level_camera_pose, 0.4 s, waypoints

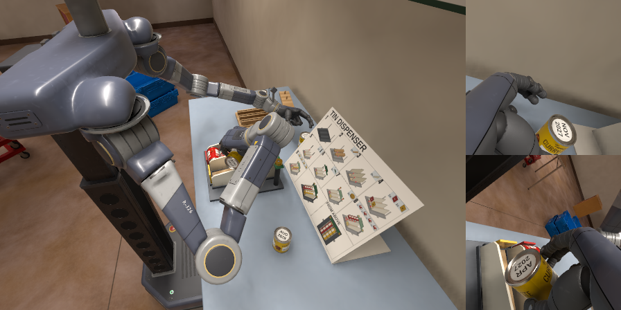R -17 517 535, 4 93 35, -88 -14 46, 47, tips 15 13 124, 24 75 125, 6 75 125, -10 42 56, -22 42 51. L 275 633 820, 32 38 -87, -94 0 -35, 81, tips 15 1 124, 24 -95 125, 6 -94 126, -10 -40 66, -22 -39 59. Base. Camera 720, -4 69 72, 100 5 0
R496629384504593535412486546047t500500500i500500500m500500500r500500500l500500500 L569658455532538413406500465081t500500500i500500500m500500500r500500500l500500500 B500500500

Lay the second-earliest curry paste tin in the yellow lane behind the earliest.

R487633398502593536401497511033t502523496i499488498m500489497 Lr500499500
